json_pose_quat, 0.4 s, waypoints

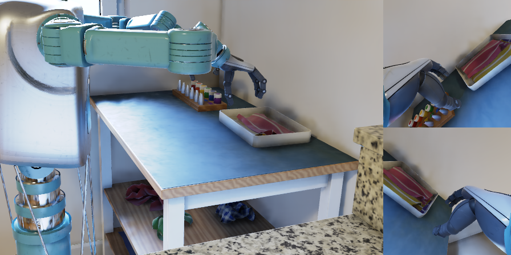R 575 -154 170, 21 0 -98, 98 1 21, 70, tips 15 4 125, 21 90 126, 4 90 126. L 569 175 169, 21 0 -98, -98 -1 -21, 70, tips 15 -4 124, 21 -89 126, 4 -89 125. Base. Camera 18 -1385 508, 30 90 -31, 95 -30 2
{"right": {"position": [0.575, -0.154, 0.170], "rotation": [0.072, 0.699, 0.707, 0.074], "gripper": 0.070, "thumb": [0.015, 0.004, 0.125], "index": [0.021, 0.090, 0.126], "middle": [0.004, 0.090, 0.126]}, "left": {"position": [0.569, 0.175, 0.169], "rotation": [0.073, -0.707, 0.699, -0.074], "gripper": 0.070, "thumb": [0.015, -0.004, 0.124], "index": [0.021, -0.089, 0.126], "middle": [0.004, -0.089, 0.125]}, "base": [0.000, 0.000, 0.000]}

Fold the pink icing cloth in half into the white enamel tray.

{"right": {"position": [0.534, -0.182, 0.185], "rotation": [0.079, 0.701, 0.704, 0.080], "gripper": 0.086, "thumb": [0.015, -0.005, 0.125], "index": [0.021, 0.098, 0.126], "middle": [0.004, 0.099, 0.126]}, "left": {"position": [0.527, 0.198, 0.184], "rotation": [0.079, -0.704, 0.702, -0.081], "gripper": 0.084, "thumb": [0.015, 0.004, 0.124], "index": [0.021, -0.098, 0.126], "middle": [0.004, -0.098, 0.125]}}
